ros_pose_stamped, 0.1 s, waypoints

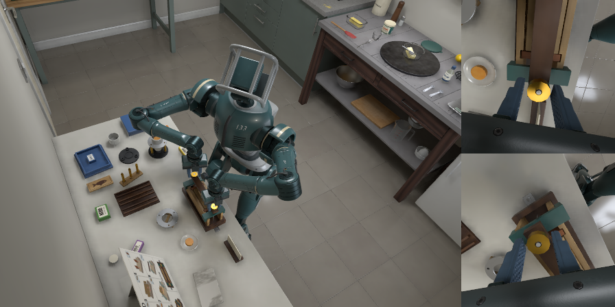R 289 -50 148, 0 0 -100, -78 63 0, 37. L 354 134 147, 0 0 -100, -90 44 0, 37. Base. Camera 981 613 1449, -53 -37 -76, -64 76 9
right_pose: {position: {x: 0.2887, y: -0.0505, z: 0.1482}, orientation: {x: -0.431, y: 0.902, z: -0.002, w: 0.000}}
right_gripper: {position: 0.0370}
left_pose: {position: {x: 0.3537, y: 0.1337, z: 0.1470}, orientation: {x: 0.527, y: -0.850, z: 0.001, w: 0.001}}
left_gripper: {position: 0.0370}
base: {forward: 0.0000, left: 0.0000, turn_left: 0.000}

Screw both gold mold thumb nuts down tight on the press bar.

right_pose: {position: {x: 0.2883, y: -0.0504, z: 0.1485}, orientation: {x: -0.777, y: 0.629, z: -0.002, w: 0.001}}
left_pose: {position: {x: 0.3533, y: 0.1339, z: 0.1467}, orientation: {x: 0.718, y: -0.696, z: -0.001, w: 0.001}}
left_gripper: {position: 0.0180}
base: {forward: -0.0001, left: -0.0002, turn_left: 0.000}
